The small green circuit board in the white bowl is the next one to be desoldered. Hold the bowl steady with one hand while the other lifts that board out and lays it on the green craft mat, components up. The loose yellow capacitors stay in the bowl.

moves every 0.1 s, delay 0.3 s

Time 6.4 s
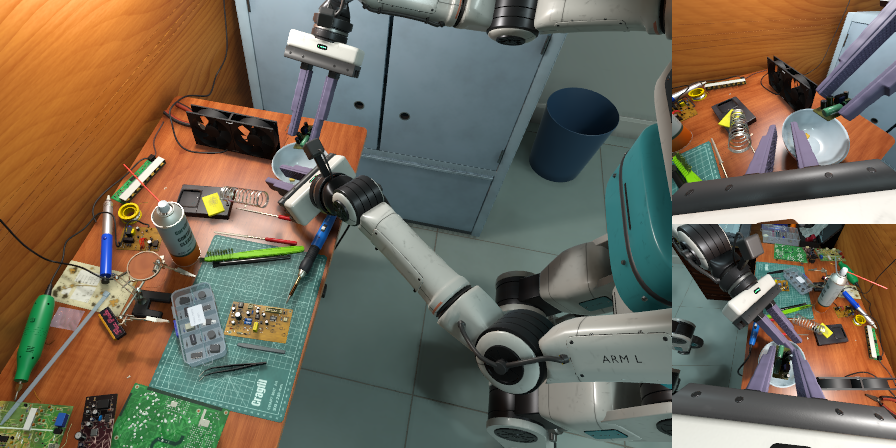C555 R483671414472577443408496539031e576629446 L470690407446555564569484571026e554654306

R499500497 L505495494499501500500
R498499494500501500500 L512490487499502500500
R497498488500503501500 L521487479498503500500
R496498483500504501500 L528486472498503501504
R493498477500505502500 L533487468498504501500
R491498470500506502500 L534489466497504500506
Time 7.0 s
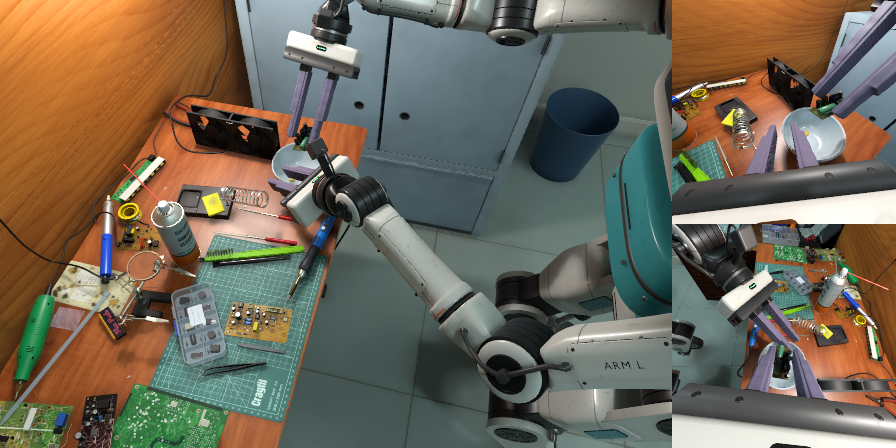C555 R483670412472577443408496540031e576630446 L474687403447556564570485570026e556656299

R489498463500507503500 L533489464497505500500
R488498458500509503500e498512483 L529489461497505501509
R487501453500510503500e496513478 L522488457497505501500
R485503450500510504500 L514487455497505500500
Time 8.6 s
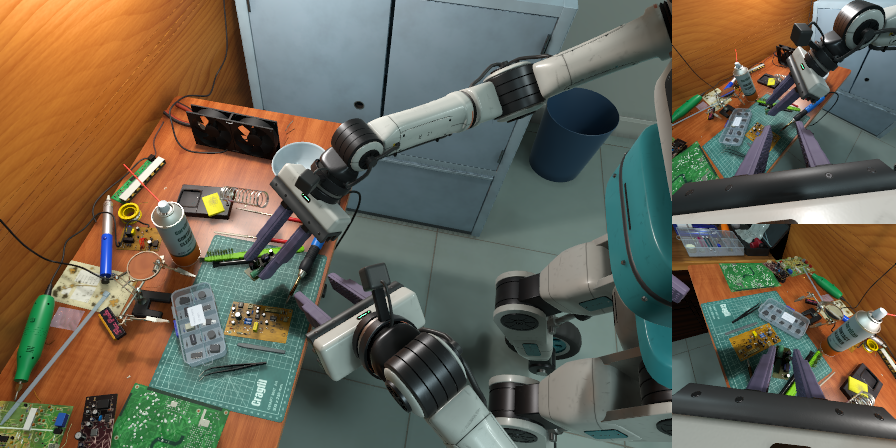C555 R465689354438570465438484577031e573645412 L490664330460564566585500552044e569635231

L500500500
hold
hold
R500504500499499500500
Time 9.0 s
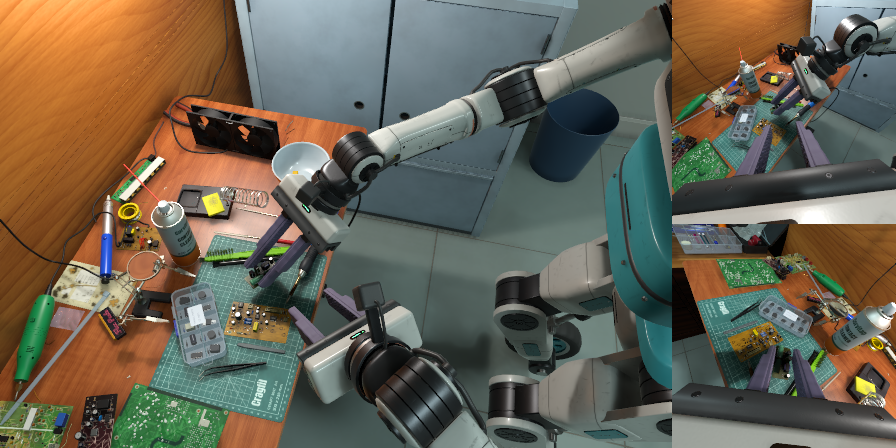C555 R465691353438570465438484577031e573645412 L490663326461564566586500551044e569634230

R500509501499498500500
R500513501498497500500
R500513500498497500500
R500511500498498500500
R500508500498499500510
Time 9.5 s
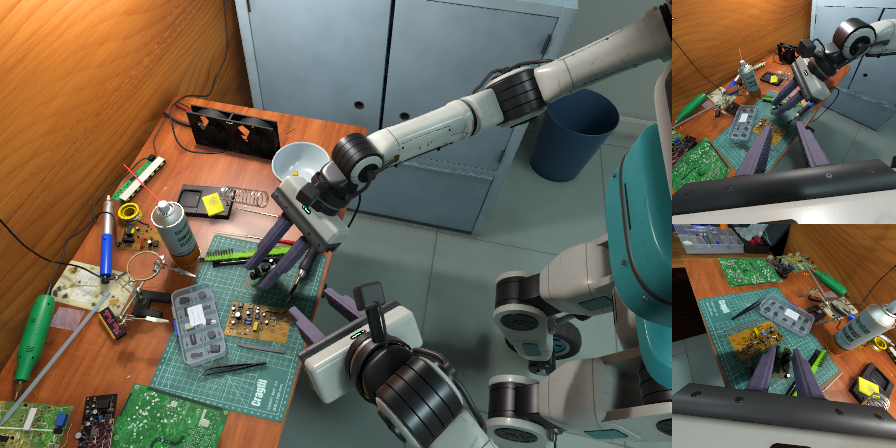C555 R465693354439570463437485576031e573645412 L490663326461564566586500551044e569634230

R500504500499499500508
R500502500
hold
hold
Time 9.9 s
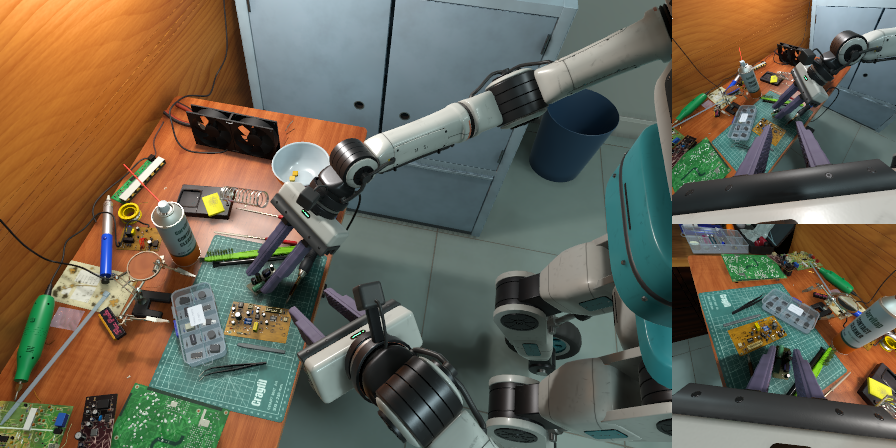C555 R464697354440568459435487575031e574646411 L490663326461564566586500551044e569634230

hold
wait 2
R504495503e504505503
R509489507500500500508
R514482511
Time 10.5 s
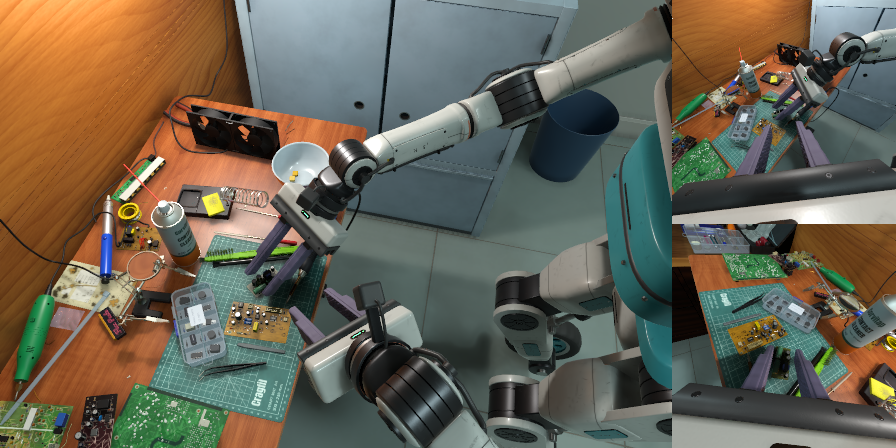C555 R464698354440569459434487574039e574646411 L490663326461564566586500551044e569634230

R518476513500500500514
R521471515
R522468516500500499507
R519470514
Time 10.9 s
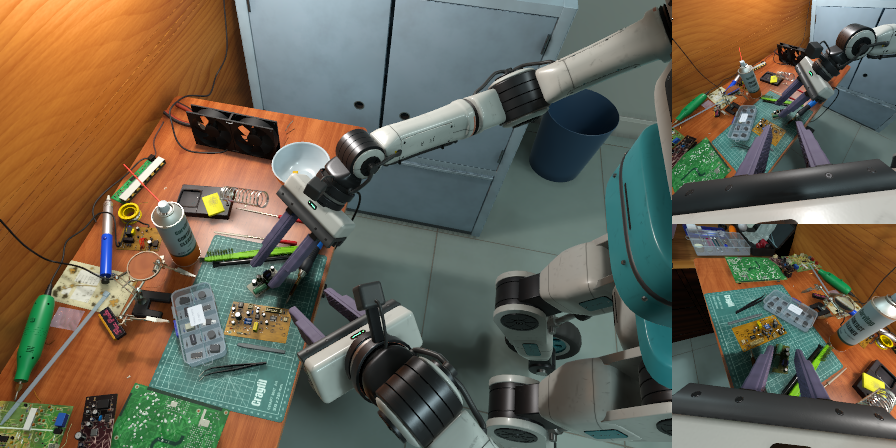C555 R469692357440568459434487574041e578649419 L490663326461564566586500551044e569634230

R515474511
R511481507
R507487504
R503494503
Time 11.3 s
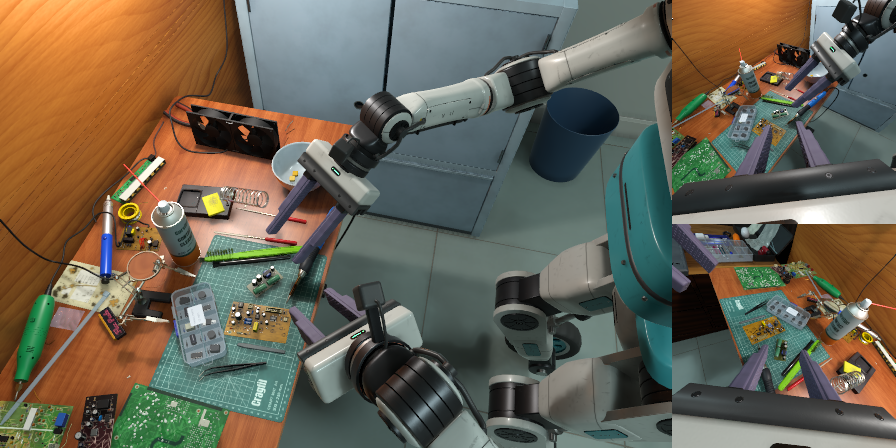C555 R479677364440569459435487575059e582650428 L490663326461564566586500551044e569634230

R501498501
hold
hold
hold
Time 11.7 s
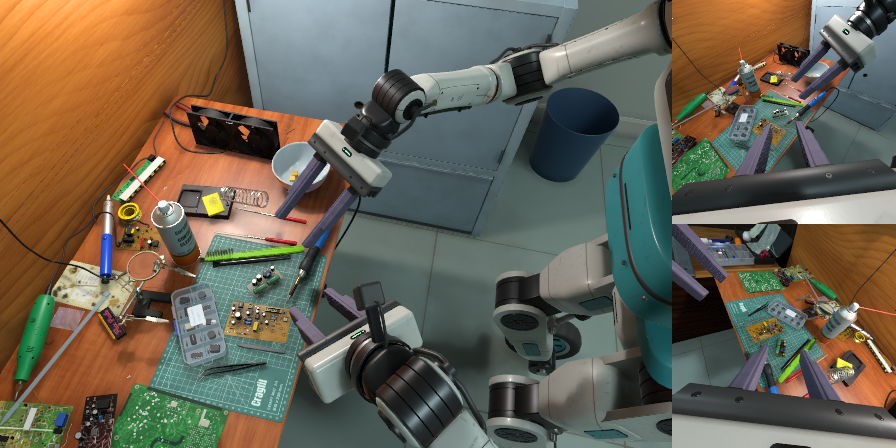C555 R481674365440569459434487574059e582650430 L490663326461564566586500551044e569634230

hold
hold
hold
hold
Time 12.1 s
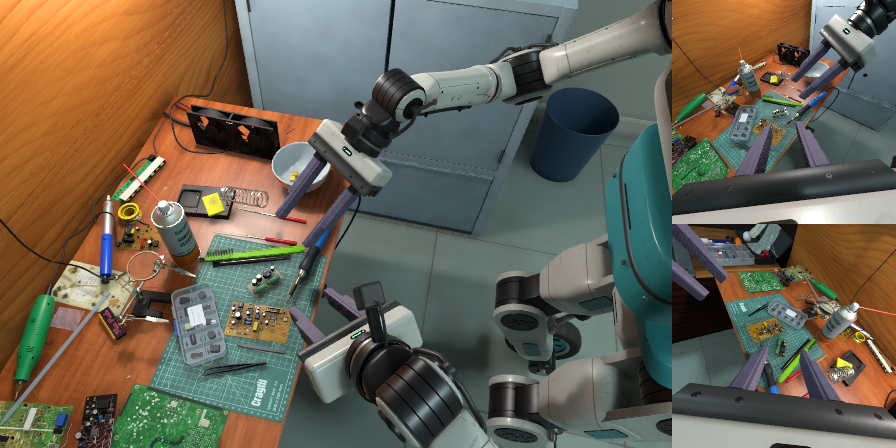C555 R481674365440569459434487574059e582650430 L490663326461564566586500551044e569634230

hold
hold
hold
hold
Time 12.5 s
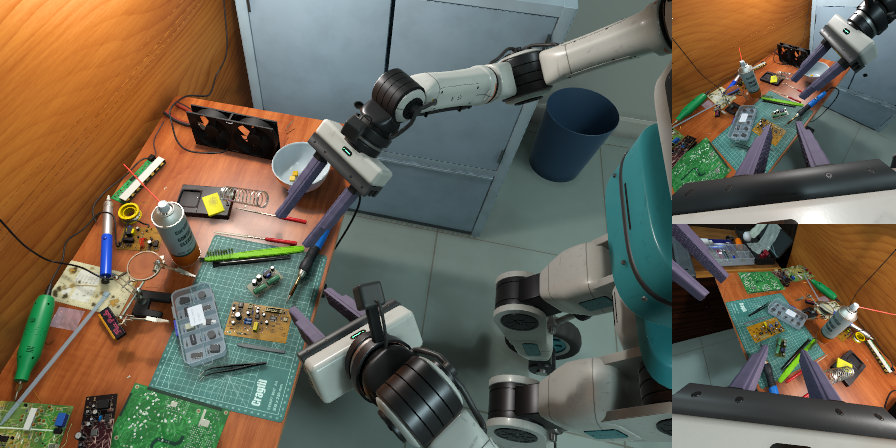C555 R481674365440569459434487574059e582649430 L490663326461564566586500551044e569634230

done
